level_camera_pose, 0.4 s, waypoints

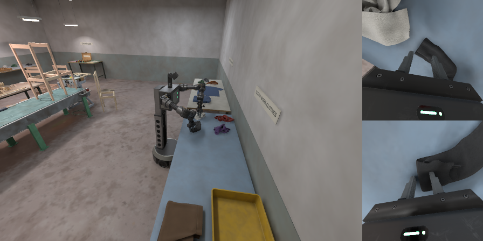R 167 1162 1727, 9 99 6, 83 -11 54, 36. L 290 1070 1981, 0 100 0, 42 0 -91, 46. Base. Camera 1180, 1 50 86, 100 -2 0
R542791682509599506583489554036 L572767745500600500542500409046 B500500500

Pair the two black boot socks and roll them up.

R543791682511599507583487555021
